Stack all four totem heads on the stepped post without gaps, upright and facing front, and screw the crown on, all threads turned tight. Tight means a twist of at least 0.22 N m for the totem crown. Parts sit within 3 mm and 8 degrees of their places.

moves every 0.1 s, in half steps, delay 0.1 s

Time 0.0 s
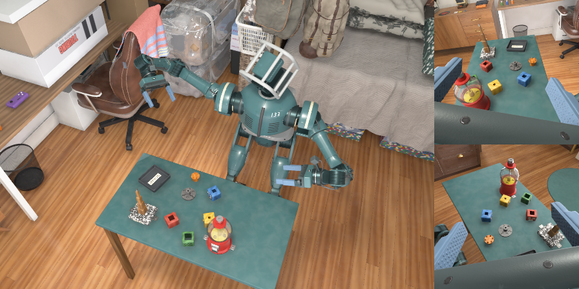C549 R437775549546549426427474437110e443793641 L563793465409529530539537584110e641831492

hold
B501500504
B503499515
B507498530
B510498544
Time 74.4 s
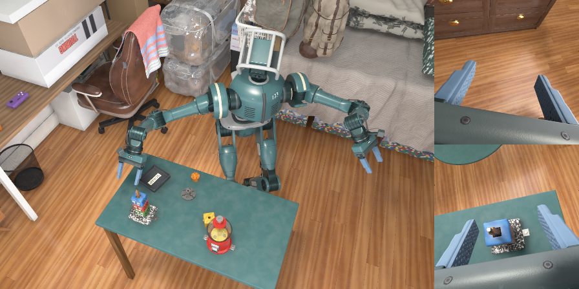C549 R397824476474575440408499538078e421823572 L664798478549570449428499430077e670798563

B502463496
B502462496
B501463496
B501464496
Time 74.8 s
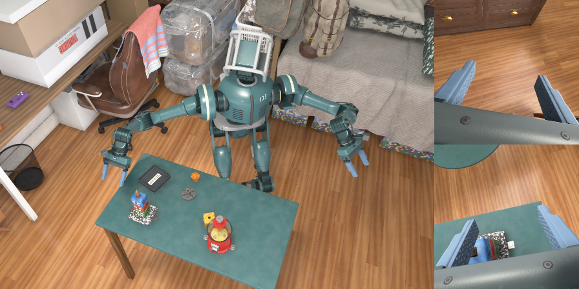C549 R380824474474576440408499539078e406823569 L647798473549570448428499431077e655798558

B501466496
B501468497
B501472497
B501477498
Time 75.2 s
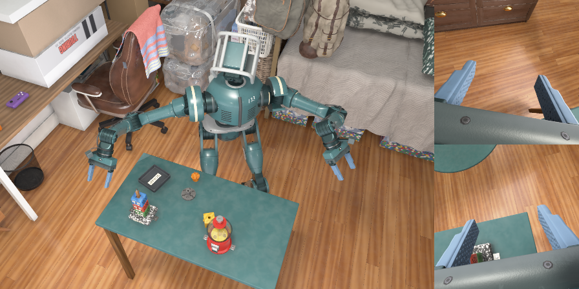C549 R365824473473576440408499540078e391823568 L632798469548570448427499432077e640798554

B501482498
B501488499
B500494499
hold
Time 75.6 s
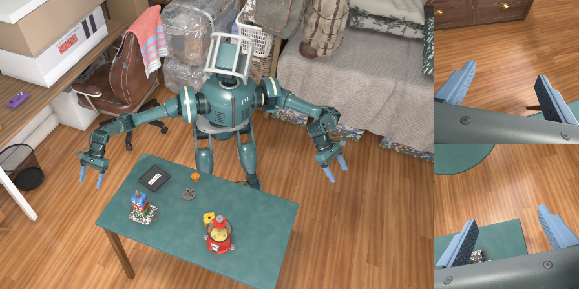C549 R358824472473576440409499541078e383823567 L625798467548570448427499432077e632798551

hold
hold
hold
R500500500
hold
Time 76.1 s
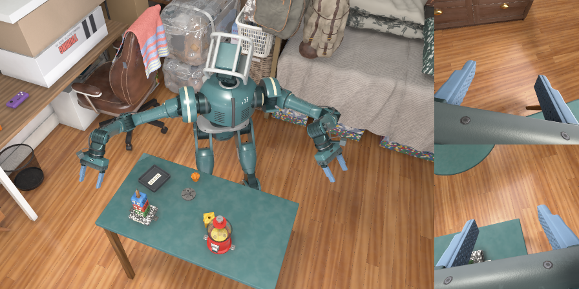C549 R358824472473576440409499541078e383823567 L625798467548570447427499432077e631798551

hold
R516498496500498500500
R535496490500494500500
R565490481500492500500
R591488475501490499500
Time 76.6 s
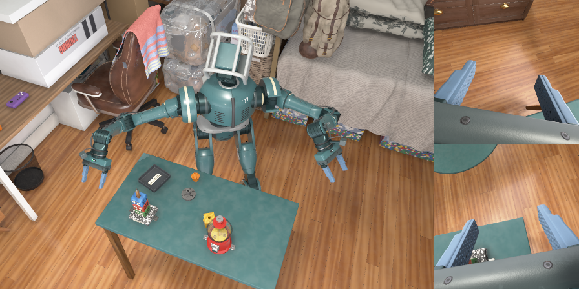C549 R363823471474575440408499538078e383823566 L625798467548570447427499432077e631798551

R605488472501488499500
R610490472501486499500
R612492474501486499500
R615496477501486499500
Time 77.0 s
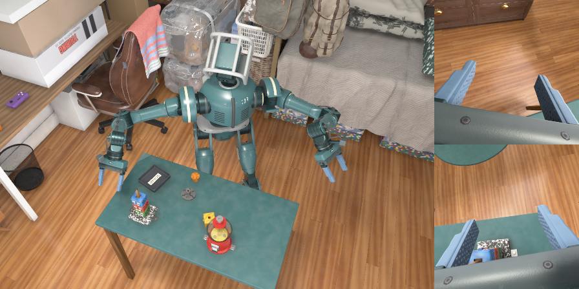C549 R385821465480576438405499530078e382815564 L625798467548570448427499432077e631798551

R615502480501484499500
R616508484501482499500
R613520492500480500500
R610534501500476500500
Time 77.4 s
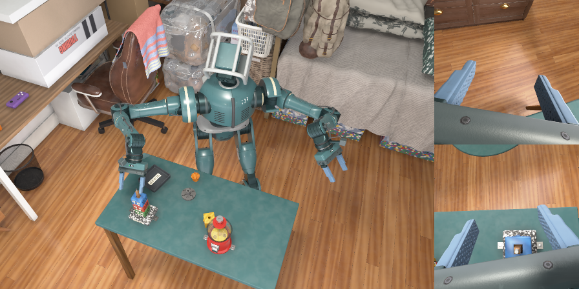C549 R408821461487577437402499519078e382801560 L625798467548570448427499432077e631798551

R597554516500472497500
R585570529500470497500
R573582537499474499500
R568586537497476500500
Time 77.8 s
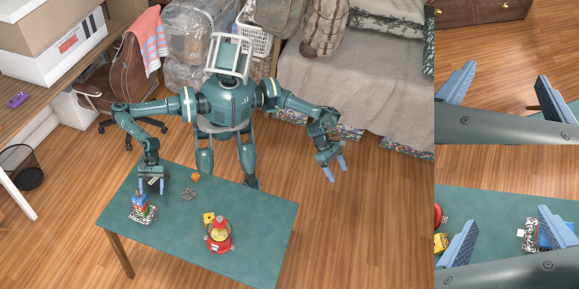C549 R428833466499576435400499500078e382798559 L625798467548570448427499432077e631798551

R571584532496480499500
R578578525496486499500e507454476
R586568513497490500500e529402432
R596562506497492500500
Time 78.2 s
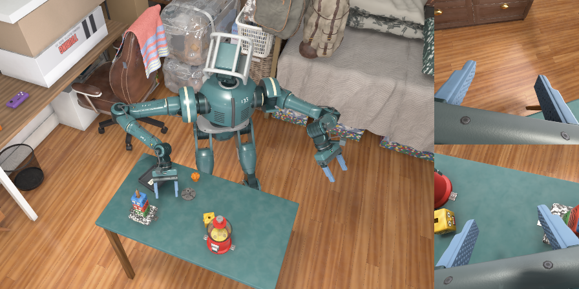C549 R443850472507574434401499488078e382799558 L625798467548570447427499432077e631798551

R605554498497494497500
R608550492497496497500
R608544487496498499500e604470378
R608542484496500499500e608488388
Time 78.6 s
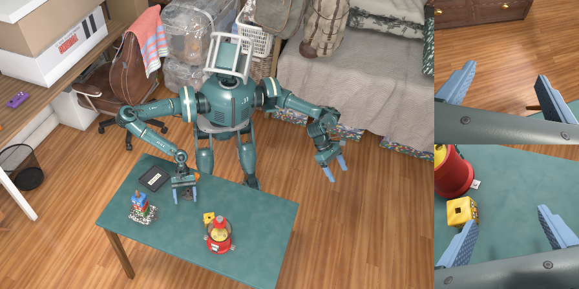C549 R464861471511573433401499484078e397781535 L625798467548570448427499432077e631798551

R603540479496500499500
R593540478496498499500
R567536479497498497500e585508447
R538526482497498497500e565492469
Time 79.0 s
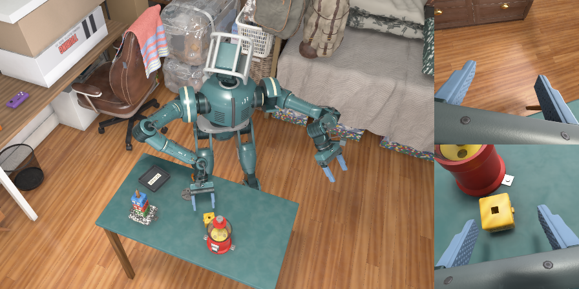C549 R485869467511571431401499483078e419782514 L625798467548570448427499432077e631798551

R517512489
hold
hold
hold
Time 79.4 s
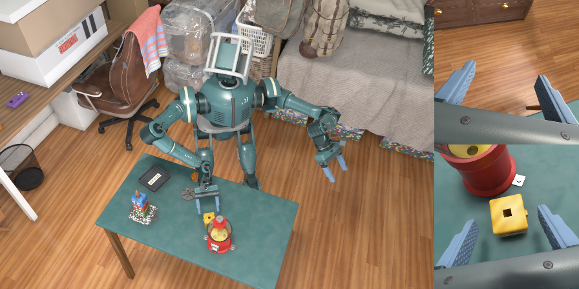C549 R488872466513571430402500482078e428781510 L625798467548570448427499432077e631798551

hold
L500504500
Re499500504 L500508500e500508500
L500516500e500516500
Re496504507 L500520500e500522500
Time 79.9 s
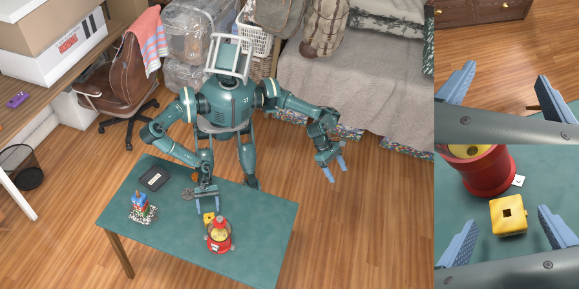C549 R488872466513571430402500482078e428781511 L625800467548570447427499432077e631798551

R499496499e493504510 L500524500e500526500
Re493508513 L500530500e500532500
Re493508516 L500536500e500536500
Re494510517 L500540500e500538500
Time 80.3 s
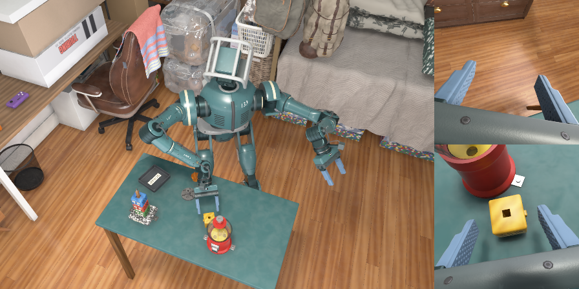C549 R488871466513571430402500482078e427782513 L625805467548570447427499432077e631804551

Re496510518 L500542500e500540500
Re494510520 L500542500e500542500
Re494512520 L500544500e500544500
Re494512520 L500544500e500544500
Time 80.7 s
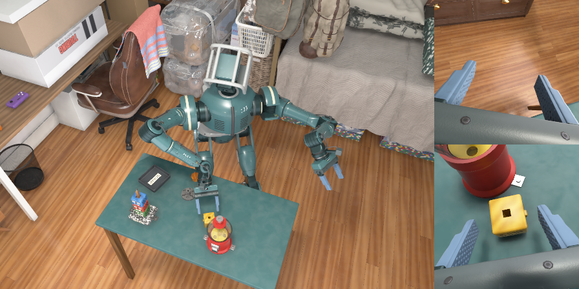C549 R488871466513571430402500482078e426784516 L625814467548570448427499432077e631812551

R499500499e497512520 L500544500e500542500
Re497514520 L500542500e500540500
R500502500e496516521 L500540500e500540500
Re496518521 L500536500e499538499
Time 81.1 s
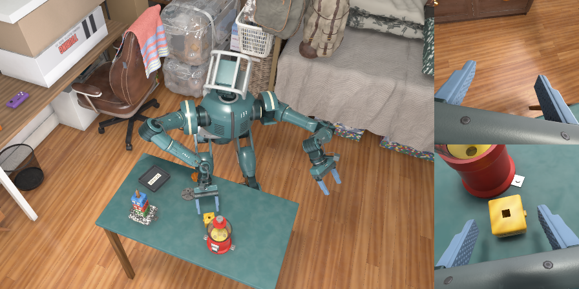C549 R488871466513571430402500482078e424787520 L625823467548570448427499432077e631821551

Re496514518 L500530500e499534499
Re497512514 L500524500e499526499
Re499508510 L500520500e500520500
R500502500e499508507 L500516500e500516500
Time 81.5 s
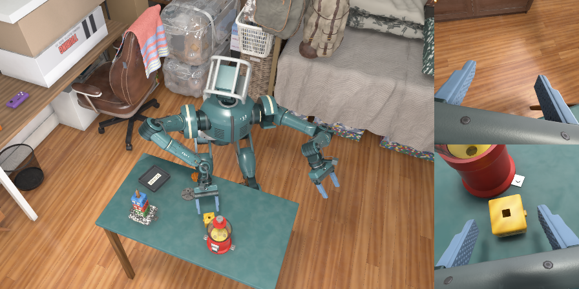C549 R488871466513571430402500482078e423790524 L625829467548570447427499432077e631828551

Re501504504
L500504500
hold
hold
R501516490501500501500e496522484
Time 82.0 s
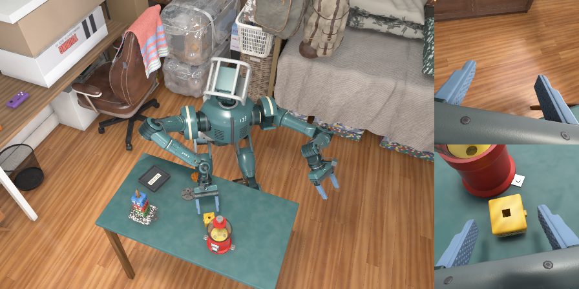C549 R488871466513571430402501482078e423791525 L625831467548570447427499432077e631830551

R503532480e493544470
R504548470e495564460
R506554466500502500490e503562460
R506550469e510546468
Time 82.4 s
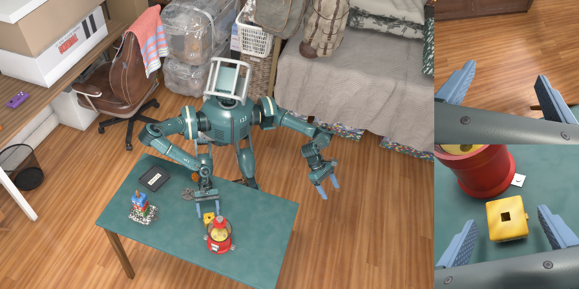C549 R488877462512571431402500483078e422798520 L625831467548570447427499432077e631830551

R506536477
R503518489
hold
hold
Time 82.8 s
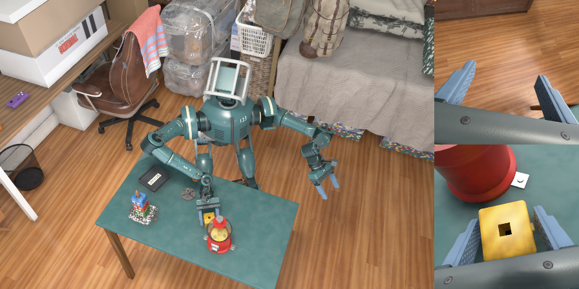C549 R489885457511571431401500483068e424805515 L625831467548570447427499432077e631830551

R499500501500498500477
hold
R500500500
hold
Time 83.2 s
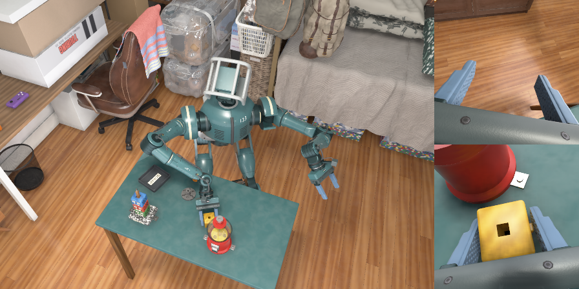C549 R489885457512571431402500483056e424805516 L625831467548570447427499432077e631830551

hold
hold
R501498501 L500498500
R501492501e501494499 L500492500e500492500
R500478500e500480500 L500480500e500480500
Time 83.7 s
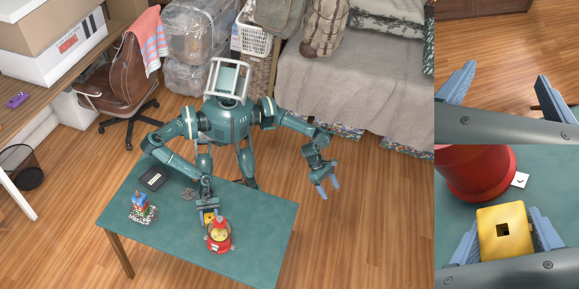C549 R489885457512571431402500483056e424805516 L625831467548570448427499432077e631830551

R500464500e500466500 L500466500e500464500
R500452500e501454501 L500454500e500456500
R500444500e500446503 L500444500e499448499
R499446501e500448503 L500446500e499450499
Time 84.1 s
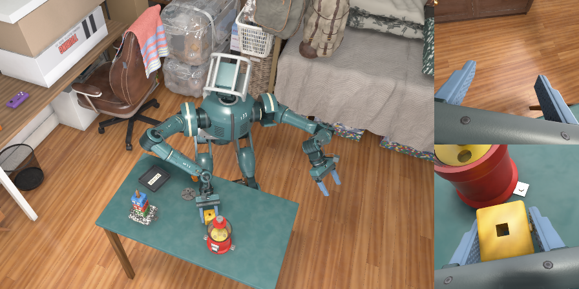C549 R489876457512571431402500483056e424798516 L625823467548570447427499432077e631824551

R499450501e500452500 L499450501e499452499
R500452500e500454500 L500454500e500454500
R501454499e501456499 L500456500e500454500
R500456500e501456499 L500456500e500454500
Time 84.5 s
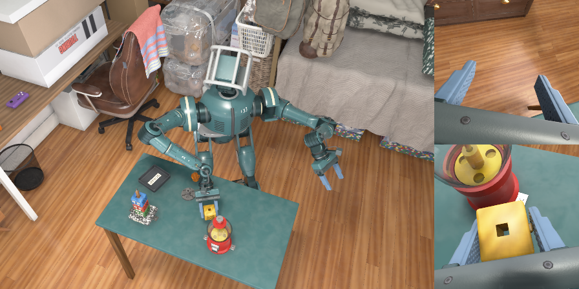C549 R489866457512571431402500483056e424788516 L625812467548570447427499432077e631814551

R500456500e501454499 L500454500e500454500
R500454500e501454499 L500454500e500454500
R500456500e501456499 L500456500e501454501
R500464500e501462496 L500466500e503460503
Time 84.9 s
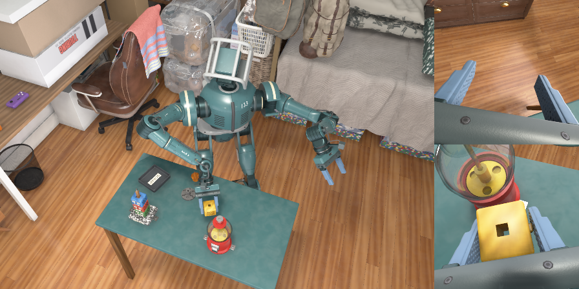C549 R489856457512571431402500483056e424778516 L625802467548570448427499432077e631804551

R500478500e501474496 L500478500e503472503
R500492500
hold
hold
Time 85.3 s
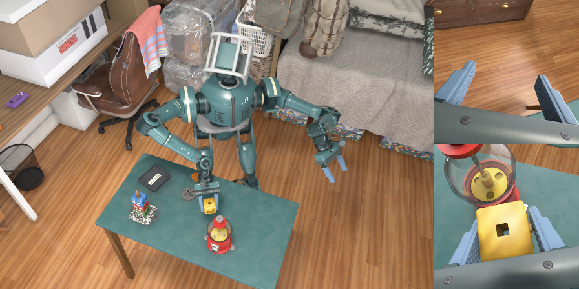C549 R489853457512571431402500483056e424773515 L625799467548570448427499432077e631798551

hold
hold
R490490496500498500500
R476482490500492500500
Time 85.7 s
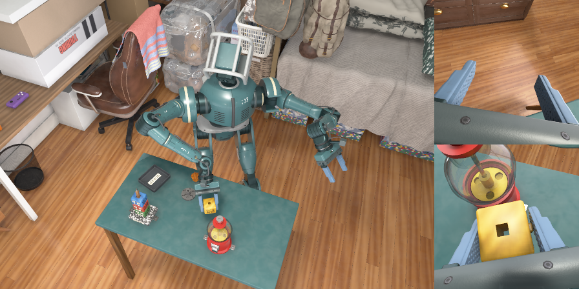C549 R489853457512571431402500482056e424773516 L625799467548570448427499432077e631798551

R449482480499482499500
R425488473497472497500
R414494473494466494500
R414494475489466491500
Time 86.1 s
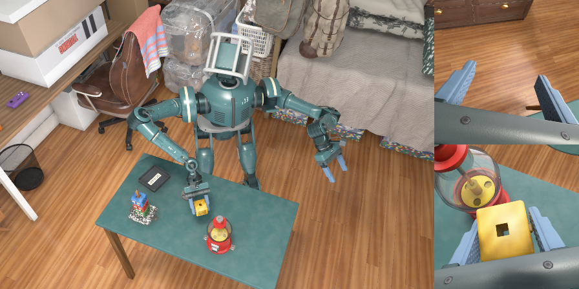C549 R478850453523570433405500468056e414772523 L625799467548570447427499432077e631798551

R417494478483468491500e430526560
R418490480480470491500e447518555
R415478474479474493500
R411464467479480496500
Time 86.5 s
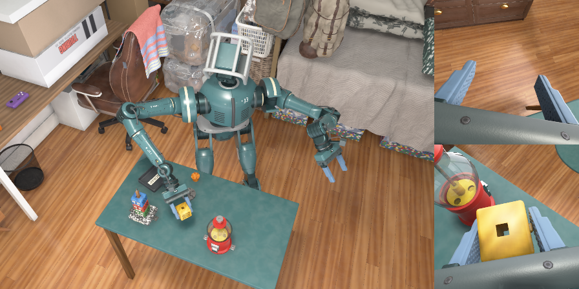C549 R460849449543560432415501447056e399776535 L625799467548570447427499432077e631798551

R413448463480486500500
R415438463484490504500
R420428467489494508500
R421424474491494511500
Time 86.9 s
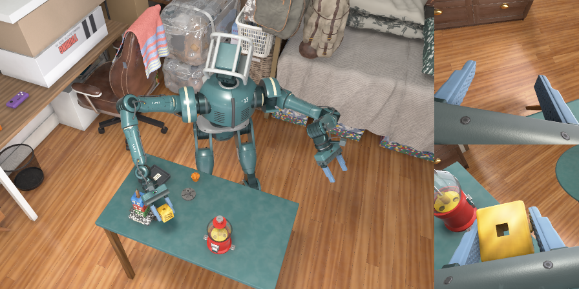C549 R442838441549552430421493439056e400768539 L625799467548570447427499432077e631798551

R421424488494490511500
R418432505496484513500e527458510
R415446528501478513500e508476517
R413462546506476514500e490492524
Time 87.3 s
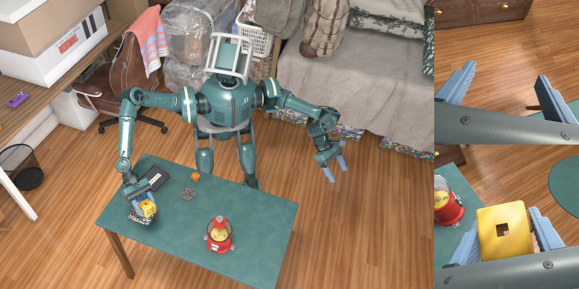C549 R425824440551554433428484433056e407758542 L625799467548570447427499432077e631798551

R415482565510474513500e481502527
R422496577513472510500e483506520
R429508587516472507500e484508515
R434516593518472504500e483510514
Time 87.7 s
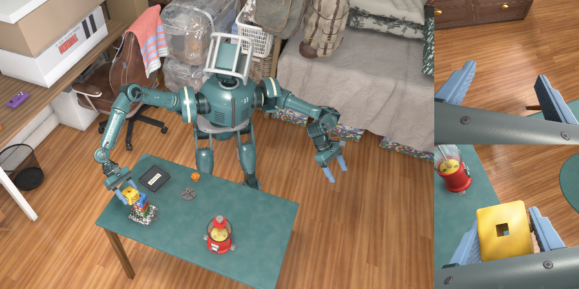C549 R408820454557563448443484419056e404757547 L625799467548570447427499432077e631798551

R443522593520474503500
R453524589521476502500
R471524571517482500500
R488520545513488499500
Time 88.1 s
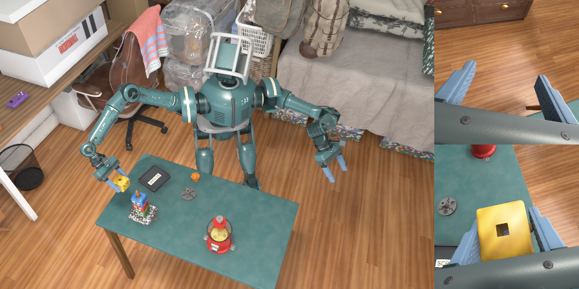C549 R396825473563570467458495409056e400759550 L625799467548570447427499432077e631798551

R498512521507492499500
hold
R503502500
hold
